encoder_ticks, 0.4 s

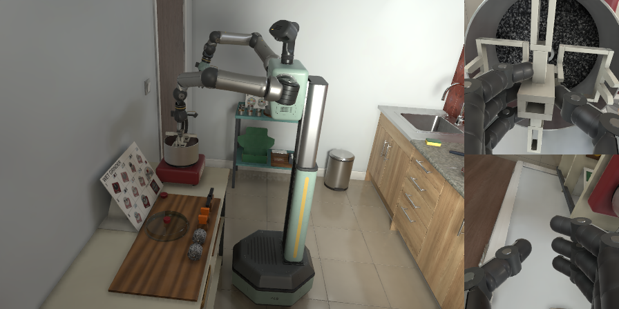R joints 141 62 -130 103 -75 17 22, 554 -395 466, 27 9 -96, -28 96 1, 19, tips 0 -19 145, 23 17 147, 0 18 147, -23 17 146. L joints 99 4 -112 68 -69 18 62, 607 -3 276, 0 -8 -100, 6 100 -8, 24, tips 0 18 143, 23 -16 145, 0 -24 147, -23 -15 145. Torso joints 875. Base. Camera 288 1808 1016, 1 -90 -43, -100 -4 5
3650,2753,568,3220,1191,2245,2300,19,0,-19,145,23,17,147,0,18,147,-23,17,146,3178,2096,771,2825,1267,2252,2758,24,0,18,143,23,-16,145,0,-24,147,-23,-15,145,875,0,0,2048

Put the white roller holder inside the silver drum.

3650,2753,568,3220,1191,2245,2300,19,0,-19,145,23,17,147,0,18,147,-23,17,146,3126,2087,754,2798,1300,2222,2747,9,0,-8,130,23,-5,141,0,-1,139,-23,-4,141,875,0,0,2048
